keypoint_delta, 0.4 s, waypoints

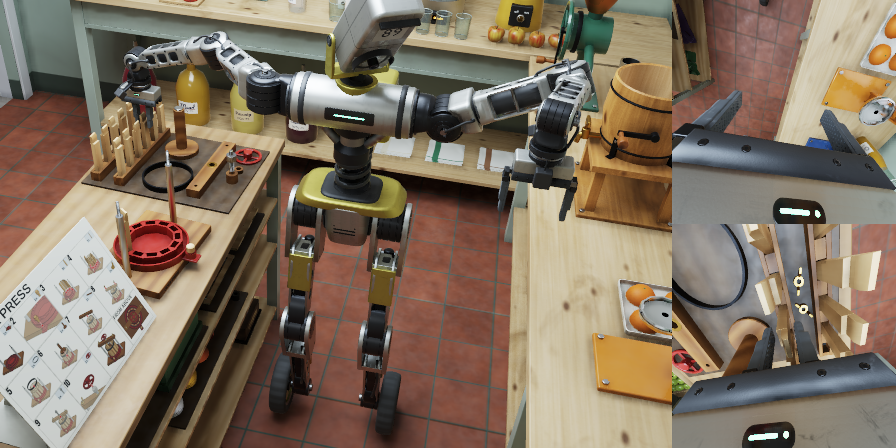R -530 1149 2018, 0 100 0, -96 0 27, 28. L 438 846 1210, 0 100 0, 98 0 -20, 110. Base. Camera 1273, 3 60 80, 100 -5 0

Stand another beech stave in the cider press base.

R500514500499500501499500501 L500500500 B500500500
